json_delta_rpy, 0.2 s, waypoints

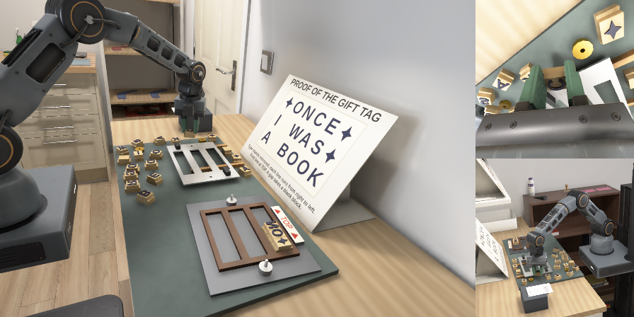R 535 233 68, 0 0 -100, 91 -42 0, 27. Base. Camera 303 -653 421, 38 81 -45, 92 -39 8

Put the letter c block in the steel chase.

{"arm": {"position": {"x": 3.8, "y": -35.3, "z": 14.9}, "rotation": {"roll": 0.0, "pitch": 0.0, "yaw": 1.8}, "grip": 0.19}, "base": {"forward": 0.2, "left": 0.0, "turn_left": 0.0}}
